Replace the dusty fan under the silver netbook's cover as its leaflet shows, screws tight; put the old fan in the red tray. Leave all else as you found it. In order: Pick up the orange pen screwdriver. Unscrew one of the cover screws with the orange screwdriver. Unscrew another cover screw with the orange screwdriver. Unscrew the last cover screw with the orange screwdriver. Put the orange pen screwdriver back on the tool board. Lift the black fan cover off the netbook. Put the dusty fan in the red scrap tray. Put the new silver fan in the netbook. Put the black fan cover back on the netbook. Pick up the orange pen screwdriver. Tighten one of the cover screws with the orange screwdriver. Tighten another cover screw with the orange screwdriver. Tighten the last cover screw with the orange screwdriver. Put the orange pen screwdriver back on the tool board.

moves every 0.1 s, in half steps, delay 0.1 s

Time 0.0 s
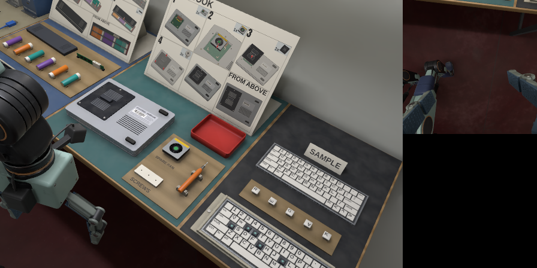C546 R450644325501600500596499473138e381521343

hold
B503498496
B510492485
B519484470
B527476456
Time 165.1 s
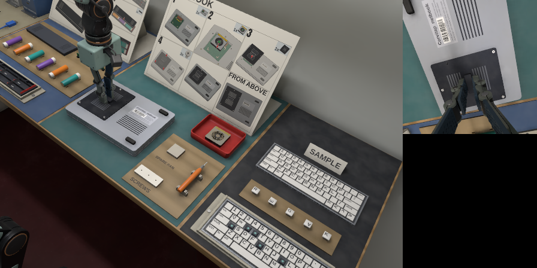C546 R446672445500600500443500418013e406537402

R500498500
R500488500
R503472497500498500500
R510452488500492497500
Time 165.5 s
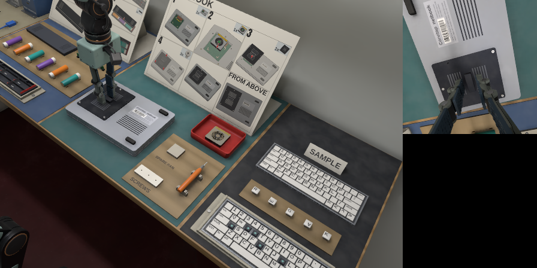C546 R446670445501600500444500417026e405536402

R524442473500484494500
R544460451502470487500
R564488430503458483500
R568500421502452482500
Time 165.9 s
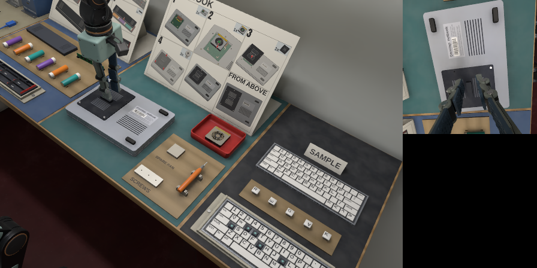C546 R453661437508600502459505409026e403529394

R570500419502452482500
R571502421504450480500
R571502421504450480500
R570502422504452480500
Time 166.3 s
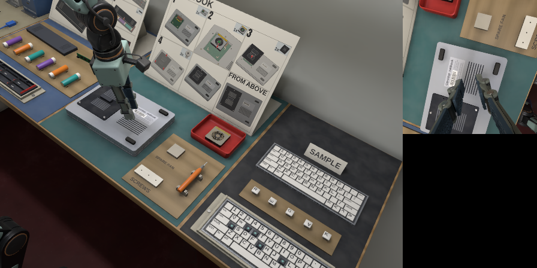C546 R469661419520598510496511401026e410524382

R570500422504452480500
R562500429502456482500
R556500434503460483500
R552502438502462485500
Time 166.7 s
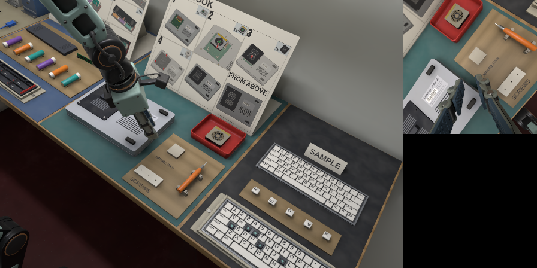C546 R483661403529594520532510406026e421522365

R553502440503464486500
R552502441503464486500
R556500437505464485500
R556500434505462485500e533538368
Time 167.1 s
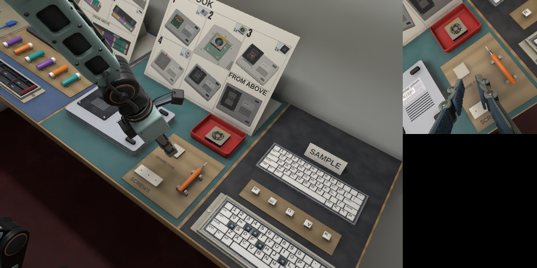C546 R494661390532590530558507419026e432525342

R556506434503462483500e528548371
R550522445503466486500
R537534460503476489500
R518536481502488493500
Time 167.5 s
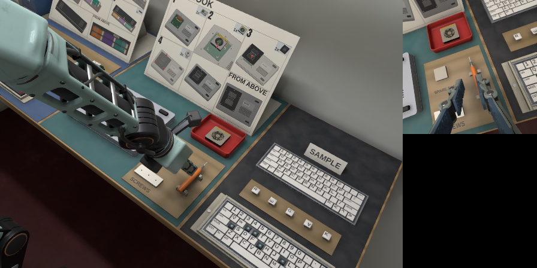C546 R505664377532586541577501437026e439535316

R506528495500496497500
hold
R500504500
hold
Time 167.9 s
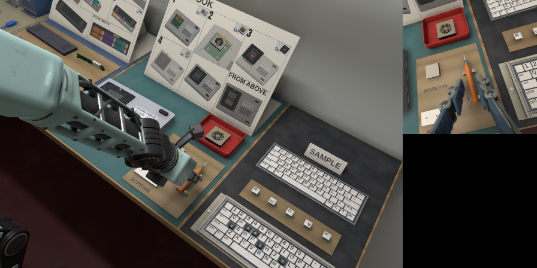C546 R507669376532585542580500440026e443541310

hold
R500506500
R501512501
R501520501
R501524501500498500500
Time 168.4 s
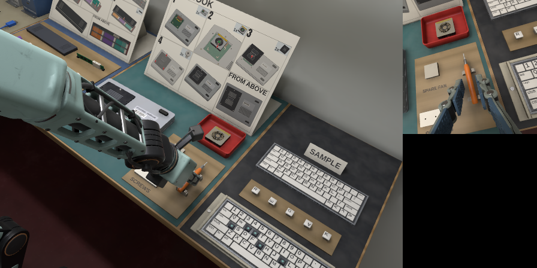C546 R507671376532585542580500440026e444542311

R500522503
R501516501500500500483
R501508501
hold
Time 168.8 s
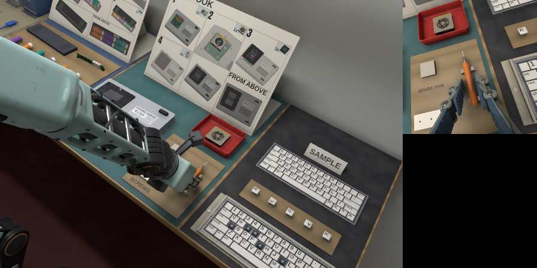C546 R507675376532585542580500440020e447545311

hold
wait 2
R500498500500500500497
R500486500
R500472500
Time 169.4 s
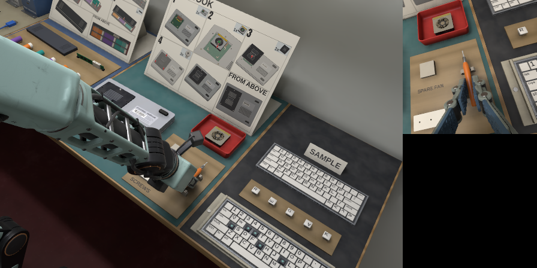C546 R507675376532585542580500440012e447545311

R500452500491498502500
R499440501480494508500
R500454506463488516500e480442605
R501476504447484522500e499466634
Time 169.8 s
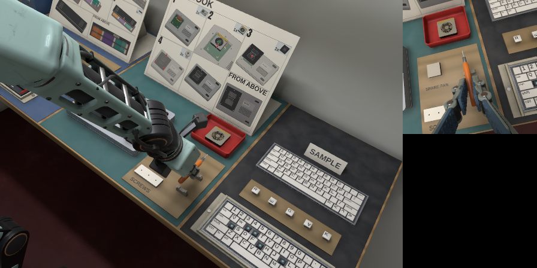C546 R507666376529588537581498442012e442537317

R504484504440482523500e510490641
R503484503437482523500e516514632
R501486501437482523500e526536620
R503486503437482523500
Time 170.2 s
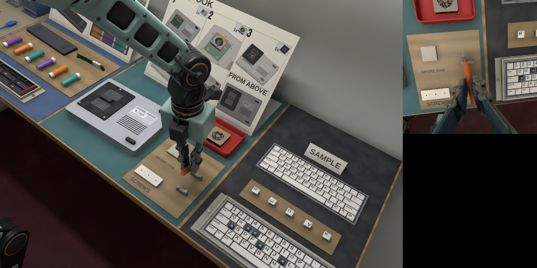C546 R507661377507600495590491458012e443534345

R503486503437482523500
R503486503435480524500
R503486503435480524500
R501488504438482522500
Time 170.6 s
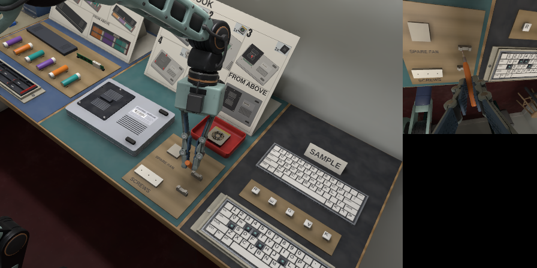C546 R508658378494587451597493475012e450548367

R501498504444482519500
R501510504453486517500
R500522503471492510500
R500528500
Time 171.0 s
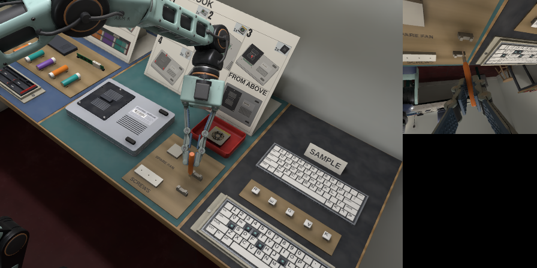C546 R508658379490562422599500487012e454570386

R500524497497498500500
R500518500
R500510500
hold
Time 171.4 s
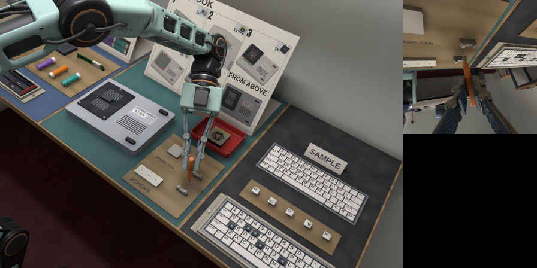C546 R508662379490560421599500488012e454577388

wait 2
R500504500
R500506500501500499500
R500506500510500499500
R500506500518500499500
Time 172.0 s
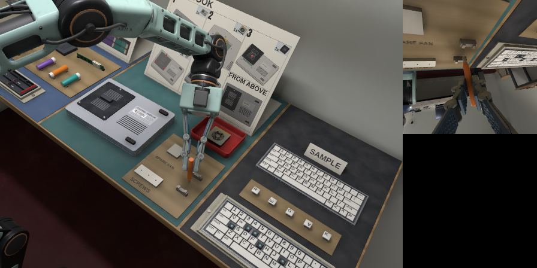C546 R508662379491560421599500488012e454577388

R500506500524500497500
R500506500530500497500
R500506500533500497500
R500506500535500497500
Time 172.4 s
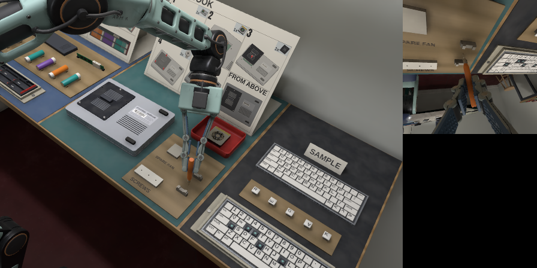C546 R508662378492572431599499488012e454566382

R499506501538500497500
R499506501540500496500e496440428
R499506499538500497500
R499508499538500497500
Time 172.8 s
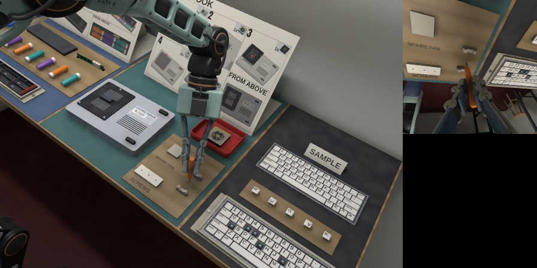C546 R508662378495588453599499488012e453552368

R499508499538500497500
R499508499537500499500
R499508499534500499500
R499510499530500497500
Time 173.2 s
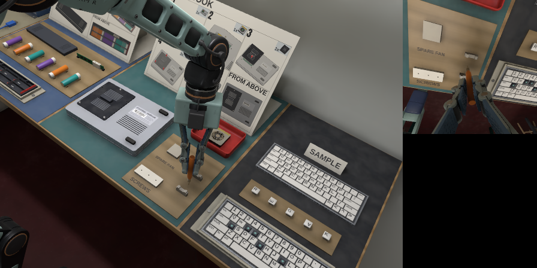C546 R508662377498598478599500488012e450543354

R499508499527500497500
R499508499523500498500
R500508500513500499500
hold
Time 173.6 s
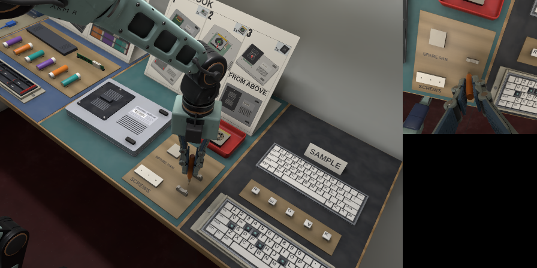C546 R508663377501600498599499488012e449539343

R500506503501500501500
hold
hold
R497506500500500500494
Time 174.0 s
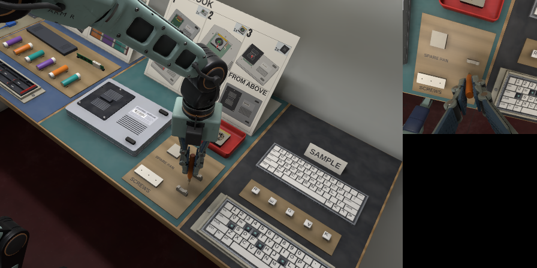C546 R508663377500600500599500489012e449539341

R497506500500500500494
R500506500500502500494
R500506500
R500504500
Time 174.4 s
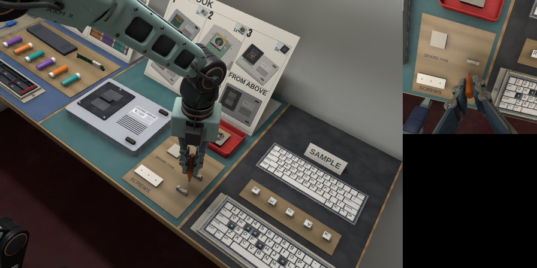C546 R508663377501600500599499488011e448539341

R500490500
R500472500
R499452501
R496444501
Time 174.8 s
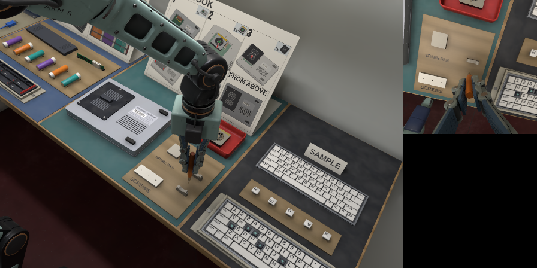C546 R508660377501600500599499488011e447538341

R482452513500506500500
R465466527500512500500
R453482538499516499500
R446494545500516500500
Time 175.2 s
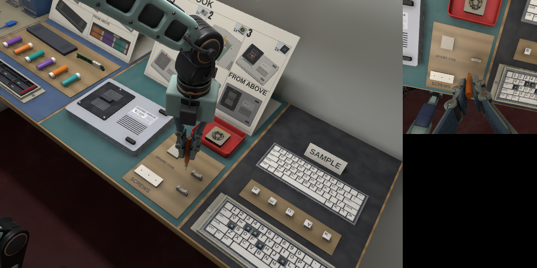C546 R504650380501600500599499483011e441531342

R439500549500516500500
R433500551500516500500
R430500554499516501500
R428500558500516503500e475486526
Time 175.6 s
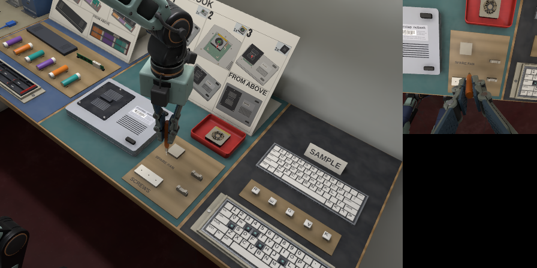C546 R493649389502600500596498473011e434526349

R425500561501516501500e474486524
R426498558500516500500e471486527
R424500559500516500500
R427500559500516500500
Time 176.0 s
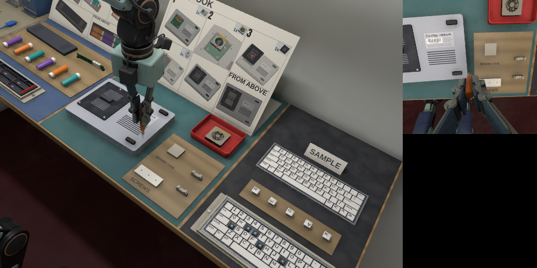C546 R475649404502600499591498459011e428523355

R430500557501516501500
R434500553501516501500
R439502549501514501500
R443502544500514500500
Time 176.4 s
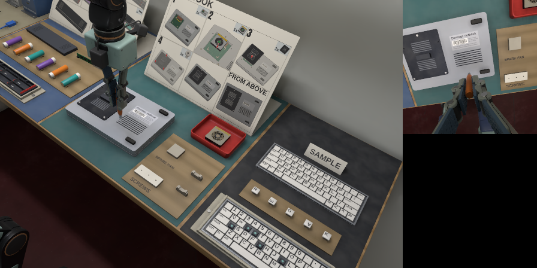C546 R459649416502600499586498448011e422521362

R449506539500516500500
R459510532500516500500
R478512518
R494512505501502501500
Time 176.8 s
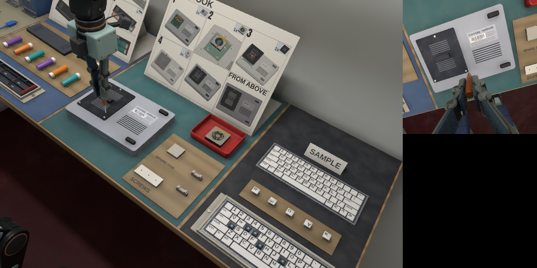C546 R448650425502600499579498439011e418521368

R500508500
hold
hold
R500500500500454500500
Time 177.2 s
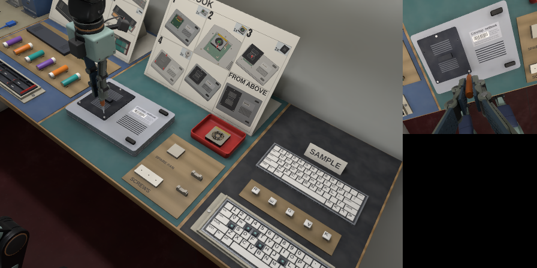C546 R447652426501600499578499438011e419522369

R501500499500408500500
R503500497500394500500e531508477
R503502497499392501500
R503504500500392503500
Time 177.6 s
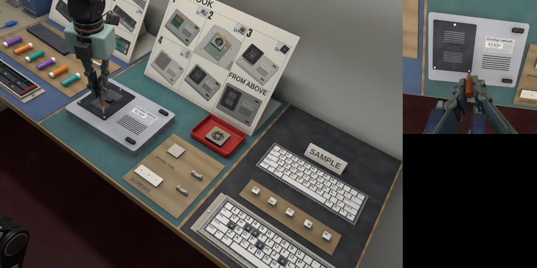C546 R447652425502600500599498488011e423522366

R503502503501392501500
R504502502500392500500
R503504500500390500500
R503504503501392501500e539524475
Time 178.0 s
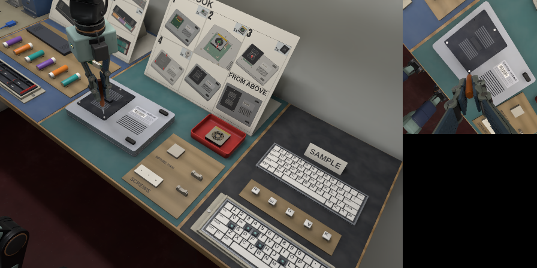C546 R448653426501600500576499565011e430525361

R501502501501390501500
R501502501500390500500
R500504503500390500500
R498504504499392501500
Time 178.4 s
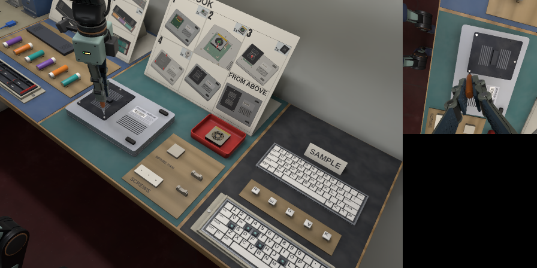C546 R448653426500600501504499600011e438530356

R500504503501400501500e542534480
R500502503501438501500
R500500500500478500500
hold
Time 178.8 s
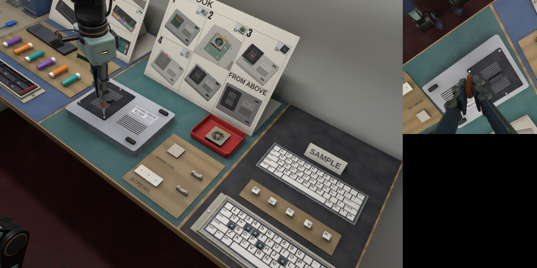C546 R448654426499600501442499581011e445536353

R500500500
hold
R500504500
R500508500
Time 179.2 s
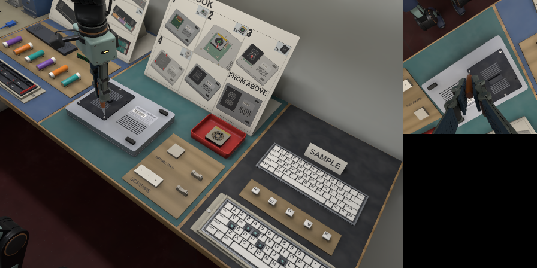C546 R448654427499600500439499579011e445536353

R500510500
R499510501
R499506501
hold
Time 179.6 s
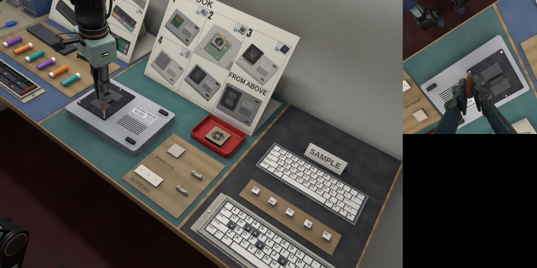C546 R448656427500600500439500579011e446537353

hold
R499502499
R499500499
R497504500
R499508501500508500500
